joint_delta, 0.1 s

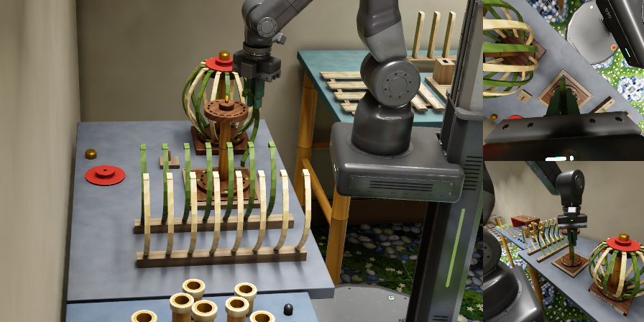R joints -10 19 116 0 45 134, 379 -8 958, -1 0 -100, -83 55 1, 10. Torso joints 471. Base. Camera 410 1807 1742, 0 -89 -46, -100 -2 5

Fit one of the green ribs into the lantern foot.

R493504495501501506490 B500500500
